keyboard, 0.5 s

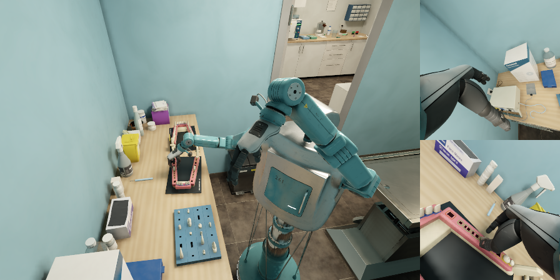R -240 1007 1104, 0 100 1, -99 0 -15, 12, tips 15 28 125, 15 64 126, 6 45 66. L 94 415 446, -5 100 -5, 68 8 73, 96, tips 15 12 123, 21 -106 124, 4 -106 125. Base. Camera 1108, 0 58 81, 100 1 0

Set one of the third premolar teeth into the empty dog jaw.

R> d65 r17 s107 x1 thumb 1 -1 -1 index 1 3 -1 middle 0 -2 4
